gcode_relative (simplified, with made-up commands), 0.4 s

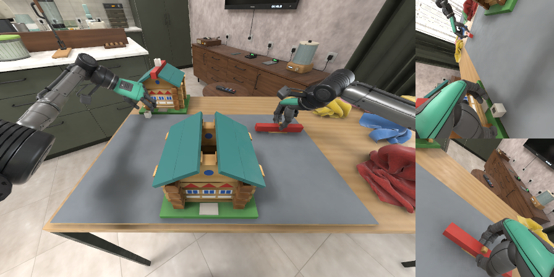R 630 -281 49, 0 1 -100, 100 1 0, 17, tips 16 31 124, 23 63 125, 7 63 125, -10 40 64, -21 39 58. L 737 276 62, 45 -4 -89, 10 100 0, 54, tips 15 -12 124, 24 -81 125, 6 -81 125, -10 -40 66, -22 -39 60. Base. Head 0 29. Camera 199 0 376, 73 0 -68, 0 -100 0

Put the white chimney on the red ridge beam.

T1 G91 G1 X-14.8 Y19.1 Z56.0 A-0.3 B0.1 C10.4 S1.3
T1 M100 (thumb) 0.0 2.7 -1.3
T1 M100 (index) -0.7 -2.8 -0.8
T1 M100 (middle) 0.1 -2.6 -1.1
T1 M100 (ring) 0.1 -0.1 -2.7
T1 M100 (little) -0.2 0.1 -2.4
T2 G91 G1 X0.0 Y0.0 Z0.0 A0.0 B0.0 C0.0 S53.7
